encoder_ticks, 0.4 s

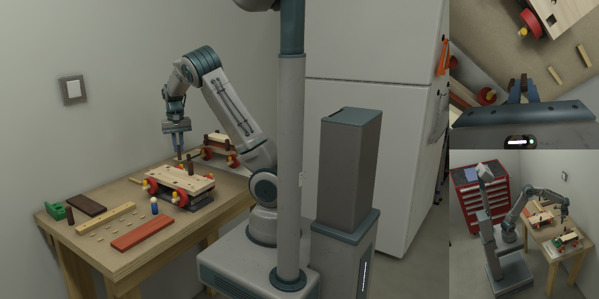R joints -13 31 -36 92 19 63 7, 577 -115 108, 0 0 -100, 56 83 0, 13. Torso joints 457. Base. Camera -415 743 575, 62 -71 -35, -76 -64 -5
1902,2398,1643,3099,2269,2766,2123,13,457,0,0,2048

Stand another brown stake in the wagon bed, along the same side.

1825,2284,1687,3168,2182,2783,2016,0,457,0,0,2048
